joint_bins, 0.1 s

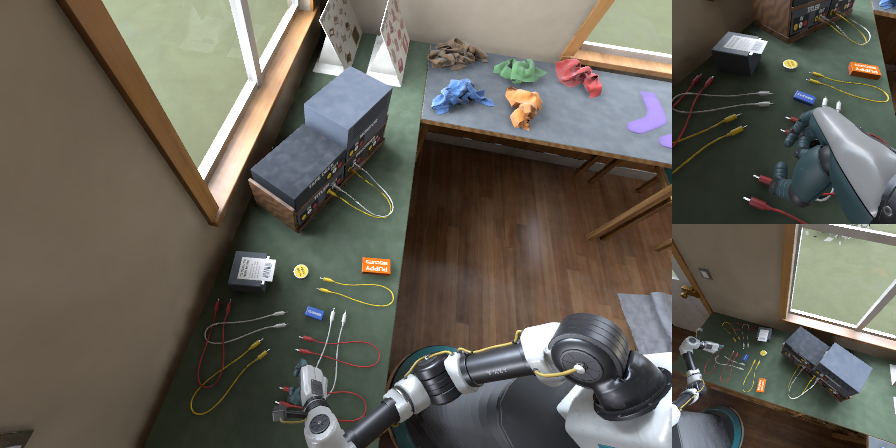R joints 26 13 76 -29 -103 137, 481 -465 107, 40 -29 -87, -73 -67 -12, 11, tips 17 28 106, 18 66 108, 6 43 74, -10 40 66, -21 39 59. Torso joints 366. Base. Camera 426 -395 1054, -30 -37 -88, -81 58 3

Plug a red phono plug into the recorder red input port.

130 121 124 118 129 127 31 128 128 128 128 128 128 128 128 128 128 128 128 128 128 128 128 128 128 128
